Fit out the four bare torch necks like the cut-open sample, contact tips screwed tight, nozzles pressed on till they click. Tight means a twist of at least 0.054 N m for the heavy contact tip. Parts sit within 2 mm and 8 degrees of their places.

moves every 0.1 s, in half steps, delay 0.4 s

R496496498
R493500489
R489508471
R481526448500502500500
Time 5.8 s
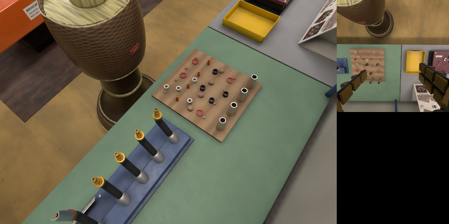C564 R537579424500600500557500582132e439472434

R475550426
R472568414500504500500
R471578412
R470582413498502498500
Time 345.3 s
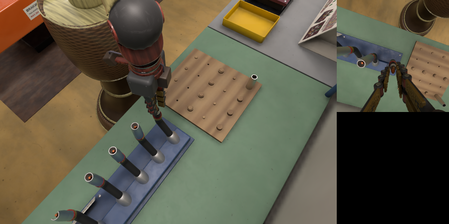C564 R484626318500600500519500598018e445490389

R500496504500390500500
R500496504500412500500
R500496502500440500482
R498496502500470498500
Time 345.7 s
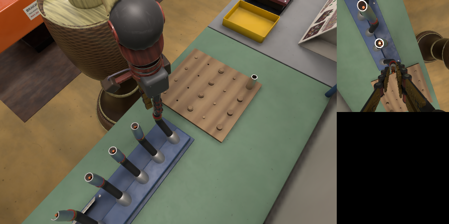C564 R485626318500600500439500579018e445490389

R498496502500490498500
hold
hold
hold
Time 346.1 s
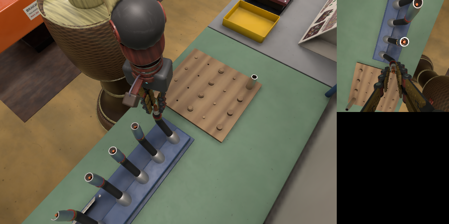C564 R485626318499600500403499524018e445490389

hold
hold
hold
hold
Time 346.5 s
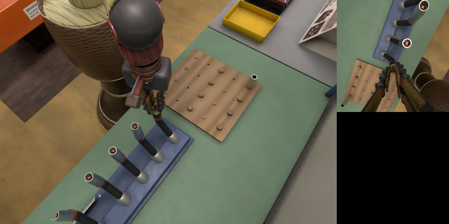C564 R485626318500600500403500522008e445490389

hold
hold
R500496502498546500500
R498496502498594500500
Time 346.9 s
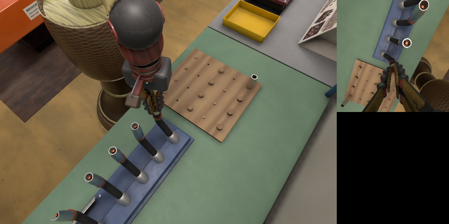C564 R485626318500600500403500523007e445490389

R498496502500614500500
R498496502500614500500
R498496502500614502500
R498496502500616500500
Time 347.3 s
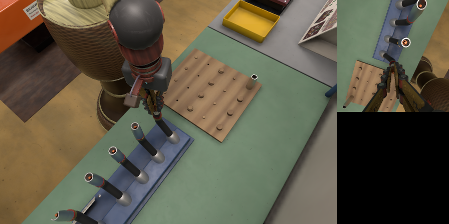C564 R485626318500600500410500544007e445490389

R498496504500616500500
R498496504500614500500
R498496504500614500500
R498496504500616500500
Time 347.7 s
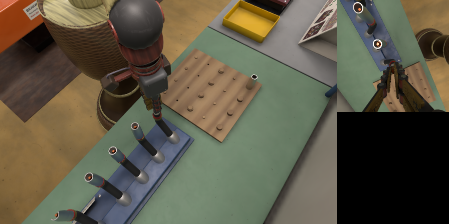C564 R485626318500600500472500596006e445490389

R499496506500616500500
R501496506500614500500
R501496506500614500500
R501496506500616500500
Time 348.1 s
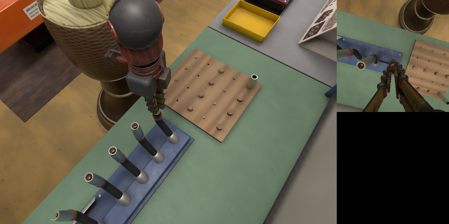C564 R484626318500600500544500590006e445490389

R501496506500616500500
R503496506500614500500
R503496506500614500500
R502496504500616500500
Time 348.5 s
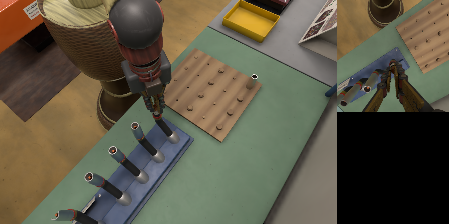C564 R484626318500600500596500527006e445490389

R502496504500616500500
R502496504498614500500
R502496504498614500500
R502496502500616500500
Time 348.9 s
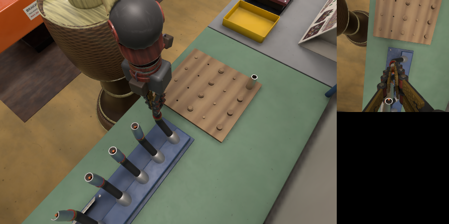C564 R484626318500600500584500446006e445490389

R502496502500616500500
R502496502498610500500
R502496502498586500500
R502496502498560500515
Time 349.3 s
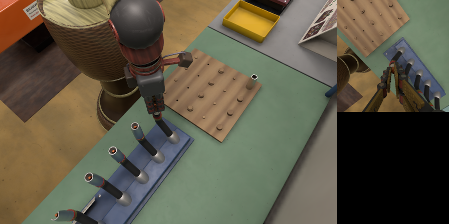C564 R484626319500600500505500400006e445490389

R502496502500532500511
hold
hold
R502496502498498500500
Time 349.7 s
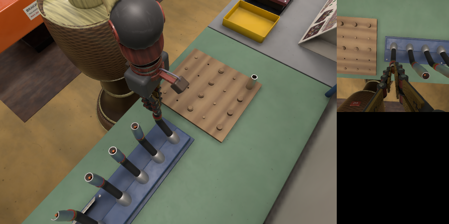C564 R485626318500600500443500418006e445490389

hold
R498498504500492500500
R496496504500452500500
R496496504500410500500
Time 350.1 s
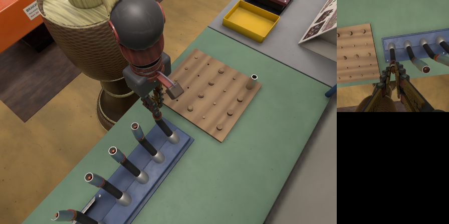C564 R485626318500600501431500427014e445490389

R498496504500390500500
R498498504500386500500
R498496502500384500500
R498496502500384500500
